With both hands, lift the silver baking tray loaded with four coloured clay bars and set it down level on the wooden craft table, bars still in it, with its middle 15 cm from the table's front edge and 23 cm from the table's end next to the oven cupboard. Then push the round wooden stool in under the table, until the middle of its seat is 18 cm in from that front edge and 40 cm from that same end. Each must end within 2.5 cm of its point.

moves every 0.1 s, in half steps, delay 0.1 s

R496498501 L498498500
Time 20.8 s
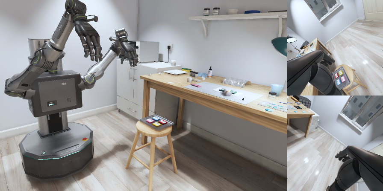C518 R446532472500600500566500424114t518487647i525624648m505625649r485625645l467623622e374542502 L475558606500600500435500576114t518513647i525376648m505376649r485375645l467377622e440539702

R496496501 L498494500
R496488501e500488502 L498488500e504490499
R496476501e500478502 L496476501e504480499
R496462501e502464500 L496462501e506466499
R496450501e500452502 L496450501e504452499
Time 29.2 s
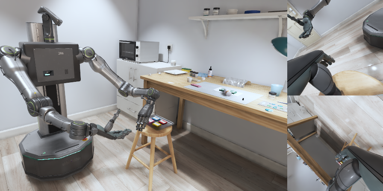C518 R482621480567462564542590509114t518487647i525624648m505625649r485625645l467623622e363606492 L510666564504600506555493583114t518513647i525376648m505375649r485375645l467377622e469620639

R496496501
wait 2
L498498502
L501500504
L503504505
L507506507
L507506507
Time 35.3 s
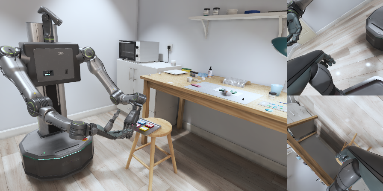C518 R482621480567462564542590509114t518487647i525624648m505625649r485625645l467623622e363606492 L489670545512598517554479581100t518502648i525385649m505384649r485384645l467384626e453633619

L504504509532502477500t500497500i500504500m500505500r500505500l500504502
L504506511534502477500t500497500i500504500m500505500r500505500l500504502
L504508511534502475500t500497500i500504500m500505500r500505500l500504502
L505508513534504475500t500497500i500504500m500505500r500505500l500504502
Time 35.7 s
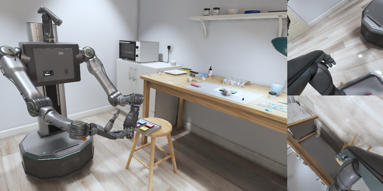C518 R482620480567462564542590509114t518487647i525624648m505625649r485625645l467623622e363606492 L490671547522593531552462576092t518499648i525389649m505389649r485389645l467388628e451634614

L504506511534504475500t500497500i500504500m500505500r500505500l500505502
L505506513536504475500t500497500i500504500m500505500r500505500
L505506513536502475500t500497500i500504500m500505500r500505500l500505501
L505508513536502475500t500497500i500504500m500505500r500505500
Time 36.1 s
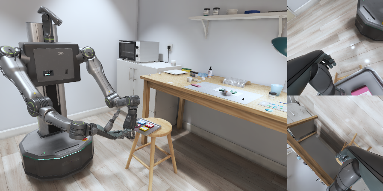C518 R482620480567462564542590509114t518487647i525624648m505625649r485625645l467623622e363606492 L492672550535581548547441566081t518495648i525395649m505396649r485396645l467395630e445635604

L505508513534502475500t500497500i500504500m500505500r500505500l500503500
L505510513534504475500t500497500i500504500m500505500r500505500l500503499
L504510511534504475500t500497500i500504500m500505500r500505500
L505510513536504475500t500497500i500504500m500505500r500505500l500503500
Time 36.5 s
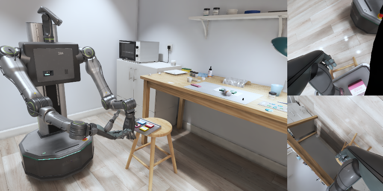C518 R482620480567462564542590509114t518487647i525624648m505625649r485625645l467623622e363606492 L494674553544566561539425553072t518492648i525400649m505403649r485402645l468400630e439636598

L505508513536504475500t500496500i500504500m500505500r500505500l499505500
L505510513536504475500t500496500i500504500m500505500r500505500l500505500
L505510513534504475500t500496500i500505500m500505500r500505500l500504500
L505512513534504475500t500496500i500505500m500505500r500505500l500505500
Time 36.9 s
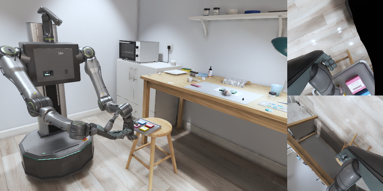C518 R482620480567462564542590509114t518487647i525624648m505625649r485625645l467623622e363606492 L495674555552548571529412538062t518487648i525405649m505409649r485409645l468405630e433637592

L507512515534504477500t500496500i500505500m500505500r500505500l500505500
L507512515534504477500t500495500i500506500m500505500r500505500l500505500
L507512515534504477500t500495500i500506500m500505500r500505500l500505500
L507510515532504477500t500495500i500506500m500505500r500505500l500505500
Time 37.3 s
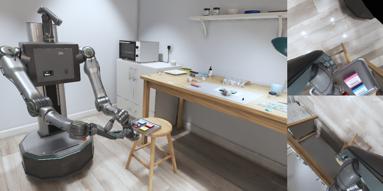C518 R482620480567462564542590509114t518487647i525624648m505625649r485625645l467623622e363606492 L496676558558528577519404521050t518482648i525412649m505415649r485415645l468411630e428637588

L507510515528504478500t500494500i500506500m500505500r500505500l500505500
L505508513525504481500t500494500i500506500m500505500r500505500l500505500
L504508511521504484500t500494500i500506500m500505500r500505500l500505500
L504506509518502486500t500494500i500506500m500505500r500505500l500505500
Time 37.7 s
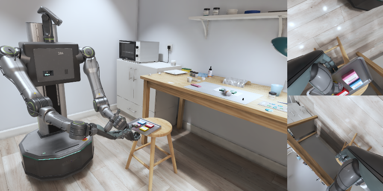C518 R482620480567462564542590509114t518487647i525624648m505625649r485625645l467623622e363606492 L498676560561510579509401506037t518475648i525420650m505421649r485421645l468418630e426637585

L504504507514502489500t500494500i500506500m500505500r500505500l500505500
Lt500494500i500506500m500505500r500505500l500505500
Lt500494500i500506500m500505500r500505500l500505500
Lt500493500i500506500m500505500r500505500l500505500
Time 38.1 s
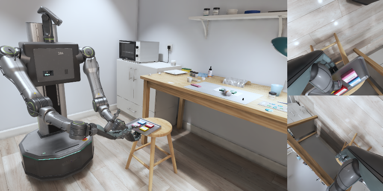C518 R482621480567462564542590509114t518487647i525624648m505625649r485625645l467623622e363606492 L498677561562503579504400500023t518468648i525427650m505428649r485427645l468424630e425636584

Lt500493500i500506500m500505500r500505500l500505500
Lt500493500i500507500m500505500r500505500l500505500
Lt500494500i500507500m500505500r500505500l500505500
Lt500494500i500507500m500505500r500505500l500505500
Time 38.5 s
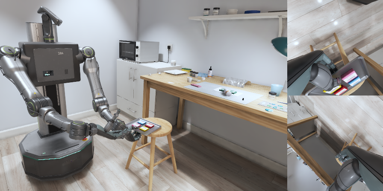C518 R482620480567462564542590509114t518487647i525624648m505625649r485625645l467623622e363606492 L498677561562503579504400500009t518461649i525434650m505433649r485433645l468430630e425636584

R496500501 Lt500494500m500505500r500505500l500505500
R496506501e504502497 L498496500t500493500l500504500e504506497
R496516501e504514497 Lt501488496i500508497m500502498r500505500l500506500e502518498
R498528502e504526497 Lt503473488i499517493m500505496r500505500l500505500e502530500
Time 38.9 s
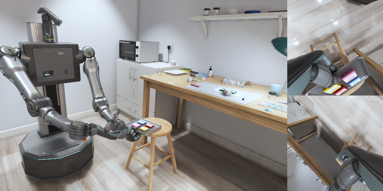C518 R482621480567462564542590509114t518487647i525624648m505625649r485625645l467623622e363606492 L498677561562503579504400500001t518456649i525437650m505438650r485438645l468435630e425636584

R498536502e504534497 Lt505460479i498524489m500510494r501506497e502540500
R498544502e504542497 Lt505460479i497524488r501507496e502546500
R498548502e504546497 Lt505460479i497525488r501507496l500502499e504550497
R498550500e504548497 Lr501506497e504552497
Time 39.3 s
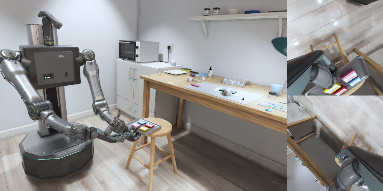C518 R482628480567462564542590509114t518487647i525624648m505625649r485625645l467623622e363613492 L498677561562503578505400500000t518455648i525439650m504439648r485440645l467440630e425644585

R498548500e504546497 Le505550495
R496544501e504542497 L500498500e505544495
R496538501e502536498 Le505536495
R496528503e502526498
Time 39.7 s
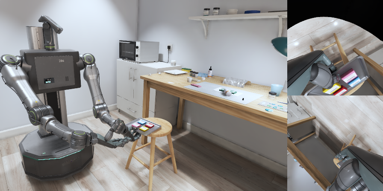C518 R482635480567462564542590509114t518487647i525624648m505625649r485625645l467623622e363621492 L498677561562503578505400500000t518454648i525439650m504439648r485440645l467440630e425651585

Re504514497
R498508502
hold
hold
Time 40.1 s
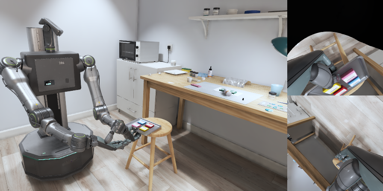C518 R482638480567462564542590509114t518487647i525624648m505625649r485625645l467623622e363623492 L498677561562503579505400500000t518454648i525439650m504439648r485440645l467440630e426654585

hold
R500504508500500502500 L498500500500506498500
R502510518501498504500 L498502500500512498500
R503520528501498506500 L498502500500522498500
R505526536502496508500 L498502498500530498500
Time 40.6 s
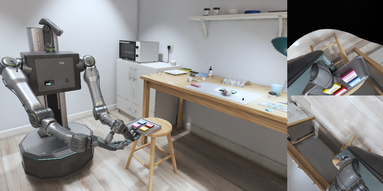C518 R483639481567462564541591510114t518487647i525624648m505625649r485625645l467623622e363623493 L498677561564503577505400500000t518454648i525439650m504439648r485440645l467440630e424655586

R509532543502496510500 L497502496500538498500
R510536549502494510500 L495502495500544498500
R511542557500494512500 L493502493500546498500t504460480m501507497l501502500
R511546563500492512500 L490502492500548500500
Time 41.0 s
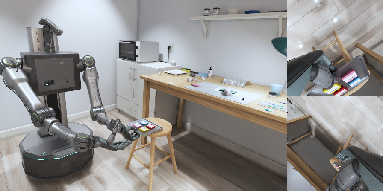C518 R484644488567465565537592512114t518487647i525624648m505625649r485625645l467623622e365624496 L499677560577503564504400499000t518455648i524440650m504439648r485440645l467440630e415660590

R510550569501492514500 L490502492500548500500
R509550574501492516500 L488502490500548500500
R507550576501492516500 L490502490500548498500
R505550576501492516500 L489502488500548498500
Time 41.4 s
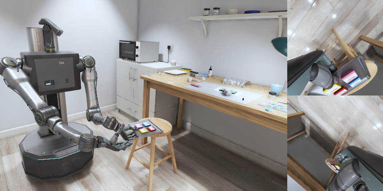C518 R486652498567469567530595513114t518487647i525624648m505625649r485625645l467623622e368624501 L498677557590503543505400498000t518455648i524440649m504439648r485440645l467440630e405664596

R505546575501492514500 L489502488500548498500
R502544573501492514500 L491502487500548498500
R501540567500492512500 L491502487500548498500
R500534559500492512500 L493500485498548498500
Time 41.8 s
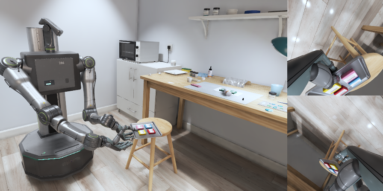C518 R486660509567474570522596515114t518487647i525624648m505625649r485625645l467623622e370625506 L497677555598503520504400497000t518455648i524440649m504439648r485440645l467440630e397667603

R500528553500492510500 L493500485498548498500
R499524545500494508500 L495500485498548498500
R498520539499496506500 L497500484498548498500r501507497l502503498
R496516531499496506500 L499500484498548498500
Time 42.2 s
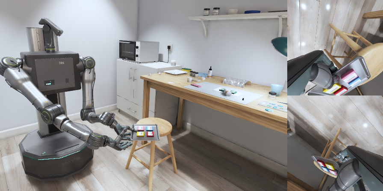C518 R487665517565477572516597516114t518487647i525624648m505625649r485625645l467623622e372625509 L497677551600503496503400496000t518455648i524440649m504439648r485440645l467440631e392669610

R500506522 L500500482498544500500
R505494513 L500498482500540500500
R509482506 L501496485502534498500
R513476504 L502498487505528497500
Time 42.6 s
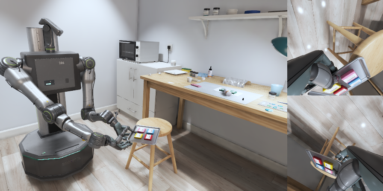C518 R487666520565479573514598516114t518487647i525624648m505625649r485625645l467623622e373624510 L497677548597503475502400495000t518455648i524440649m504439648r485440645l467440630e392671616

R513474504 L500498492511518494500
R511476504 L499498496515510493500
L500498498517506493500
L498500498517502493500m501506497r501506497l499500500
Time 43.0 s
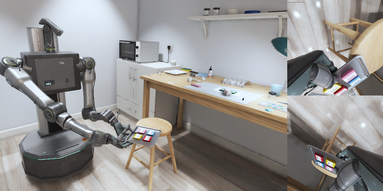C518 R489663520565479573513598516114t518487647i525627647m505625649r485625645l467623622e375621510 L497677546594502466499401489000t518455648i524439650m504440648r485441644l468442629e392671617

Ri500497501
Ri500496502
Ri500495502
Ri500494502
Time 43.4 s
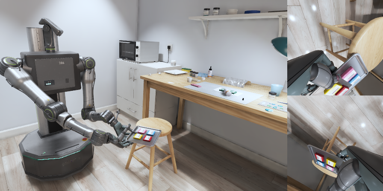C518 R489663520565479573513598516114t518487647i525628647m505625649r485625645l467623622e375621510 L497677546594502466496402483000t519455648i524439650m505440648r485443643l467442629e392671616

Ri500494502
Ri500494502
R498492502i500494502 L498500498
R498484502e504486499 L498492498t502460479i498526487m500504498r501503499e498492500
R498468502i500493502e504472499 L498476498e498476500
R498448502e502458500 L498456498e498460500
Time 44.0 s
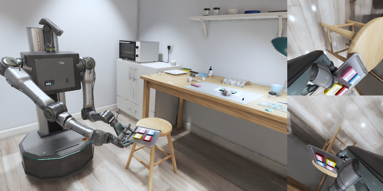C518 R490662520565479573513598516114t518487647i525626648m505625649r485625645l467623622e375620510 L497677546594503466497402483000t519454648i525438650m505440648r486443644l467442629e392670616

R496430503e498452502 L496436501e500448498
R496426503e496448503 L498426500t501462481i497530486m501505498e500442498
R495430503e498442500 L498430500e500440500
R496432503i500498501e502436498 L498432500501502496500e500438500
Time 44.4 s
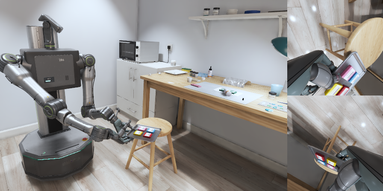C518 R490653521565479573513598516114t518487647i525622649m505625649r485625645l467623622e374614511 L497668546594503465497401483000t520453647i525437651m505440648r486444643l467442629e392662615

R496434503e502434498 L498434500e500438500
R496440501i500498500e505428495 L498440500e498440502
R496456501i500498500e509430492 L498456500e498448502
hold
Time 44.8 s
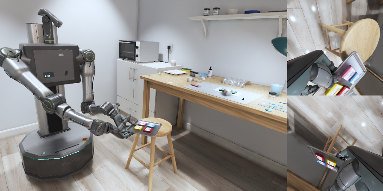C518 R490644521565479573514598516114t518487647i525621650m505625649r485625645l467623622e374604510 L497659546594502465496402483000t520454647i525437650m505440648r486445643l467442629e392653616

Ri500503499 Lt500461480i497530485m500504498r499500500
Ri500505498
Ri500506498
R496494503
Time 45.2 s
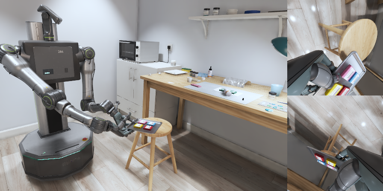C518 R490642521565479573514598516114t518487647i525620650m505625649r485625645l467623622e375601510 L497657546594502465496402483000t520454647i525437650m505441648r485445643l467442629e391651616

Ri500505498
Ri501504498
R496486503i501504498 L498486500
R498472500502500498500 L500472500t499462481i497531485r501501500
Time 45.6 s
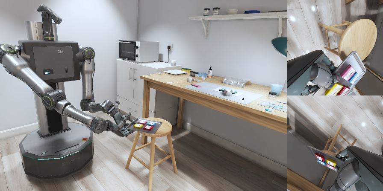C518 R490642521565479573514598516114t518487647i525623649m505625649r485625645l467623622e375601510 L497657546594502465496402483000t520454647i525437650m505440648r485445643l467442629e391651616

R500454500504500497500i500505498 L502452500
R500436500505500495500 L504434499
R502418500505500493500 L508416500501500496500
R504404499507498493500 L510400500
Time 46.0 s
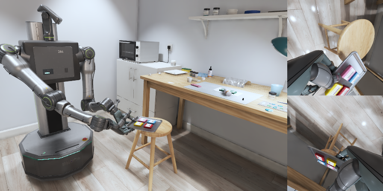C518 R490636520565477573515597517114t518487647i525624648m505625649r485625645l467623622e373604511 L497651546593503465496402483000t520453648i525437651m505440649r486445644l467442629e394650614

R508396498509498492500 L513390502
R510392498509498492500 L515386501
R512392498508498490500i501503499 L518386500
R514392497508498490500 L520386500499498496500
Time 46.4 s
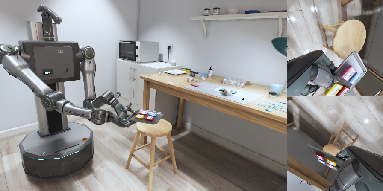C518 R492621520563472572518596521114t518487647i525625648m505625649r485625645l467623622e374603511 L499636546593502465496402482000t520454648i525437651m505440649r486444644l467442629e402649610

R516396497510498490500 L520388500
R518398496510500490500 L522392500
R518404496510500490500i500501500 L523396502499500494500
R520406496508500490500 L525398501
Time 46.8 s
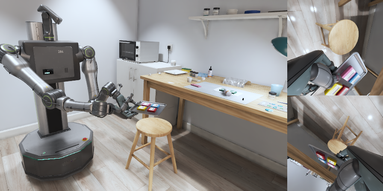C518 R494608519562467572521594525114t518487647i526626648m505625649r485625645l467623622e375600509 L502622546594502465495402483000t519454648i526437650m505440649r486444644l467442629e412646607

R520412498509498492500i500499500 L527402501
R522416498509498492500i500498501 L527408501t498462481
R520424498509498492500m500498500 L527418501
R518434498507500493500 L523428502
